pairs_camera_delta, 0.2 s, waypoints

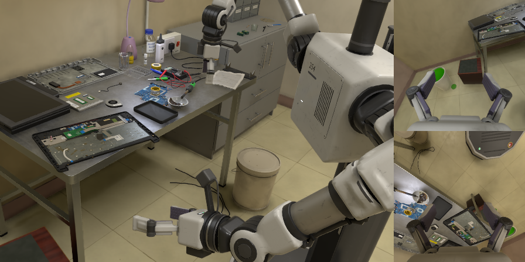R 37 -191 1389, -10 86 51, 9 51 -85, 96. L -83 166 744, -81 -6 58, 58 -1 82, 96. Camera 1511, 10 -86 -50

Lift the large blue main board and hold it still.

R: position x=-31 y=-2 z=+38 rotation rx=-1.4 ry=+22.0 rz=+16.6 | L: position x=+0 y=+0 z=+0 rotation rx=+0.0 ry=+0.0 rz=+0.0
